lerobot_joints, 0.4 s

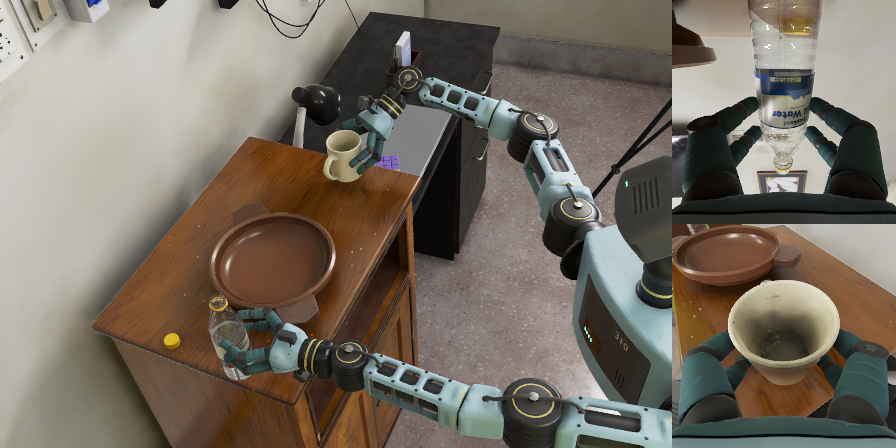R joints 96 106 -82 65 -44 73 -156, 406 -667 1026, 81 29 -50, 34 -94 1, 68, tips 19 -42 131, 19 43 131, -19 42 131, -19 -42 131. L joints 89 -23 -95 21 -2 -7 6, 731 -218 1060, 80 -59 -3, 59 81 0, 49, tips 19 32 131, 19 -33 131, -19 -33 131, -19 32 131. Torso joints 596. Camera 650 611 2122, -11 -70 -71, -96 25 -10
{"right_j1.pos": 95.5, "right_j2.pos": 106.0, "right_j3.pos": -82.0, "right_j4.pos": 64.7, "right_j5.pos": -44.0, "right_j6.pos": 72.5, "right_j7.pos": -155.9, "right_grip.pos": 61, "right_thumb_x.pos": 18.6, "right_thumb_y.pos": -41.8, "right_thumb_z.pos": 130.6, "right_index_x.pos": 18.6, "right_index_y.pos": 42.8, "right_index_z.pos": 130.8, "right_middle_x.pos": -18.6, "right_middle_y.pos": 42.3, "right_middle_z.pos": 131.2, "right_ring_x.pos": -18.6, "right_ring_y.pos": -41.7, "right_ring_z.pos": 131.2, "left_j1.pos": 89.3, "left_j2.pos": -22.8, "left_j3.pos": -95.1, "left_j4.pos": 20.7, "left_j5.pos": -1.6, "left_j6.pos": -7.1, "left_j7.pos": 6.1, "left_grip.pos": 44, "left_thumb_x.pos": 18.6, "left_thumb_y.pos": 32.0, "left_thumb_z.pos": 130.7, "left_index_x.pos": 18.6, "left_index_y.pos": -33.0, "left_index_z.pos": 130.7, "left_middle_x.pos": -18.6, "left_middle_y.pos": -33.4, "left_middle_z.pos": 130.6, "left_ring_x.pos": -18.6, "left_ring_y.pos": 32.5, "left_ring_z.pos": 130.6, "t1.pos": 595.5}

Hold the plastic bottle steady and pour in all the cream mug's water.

{"right_j1.pos": 96.3, "right_j2.pos": 108.2, "right_j3.pos": -88.4, "right_j4.pos": 65.1, "right_j5.pos": -39.7, "right_j6.pos": 70.7, "right_j7.pos": -160.5, "right_grip.pos": 48, "right_thumb_x.pos": 18.5, "right_thumb_y.pos": -19.6, "right_thumb_z.pos": 127.4, "right_index_x.pos": 18.6, "right_index_y.pos": 7.3, "right_index_z.pos": 123.8, "right_middle_x.pos": -18.6, "right_middle_y.pos": 7.9, "right_middle_z.pos": 124.3, "right_ring_x.pos": -18.6, "right_ring_y.pos": -8.3, "right_ring_z.pos": 124.3, "left_j1.pos": 89.3, "left_j2.pos": -22.4, "left_j3.pos": -95.1, "left_j4.pos": 21.3, "left_j5.pos": -1.8, "left_j6.pos": -7.3, "left_j7.pos": 6.3, "left_grip.pos": 31, "left_thumb_x.pos": 18.6, "left_thumb_y.pos": 27.5, "left_thumb_z.pos": 130.0, "left_index_x.pos": 18.6, "left_index_y.pos": -26.2, "left_index_z.pos": 129.7, "left_middle_x.pos": -18.6, "left_middle_y.pos": -27.5, "left_middle_z.pos": 130.0, "left_ring_x.pos": -18.6, "left_ring_y.pos": 26.2, "left_ring_z.pos": 129.7, "t1.pos": 596.1}
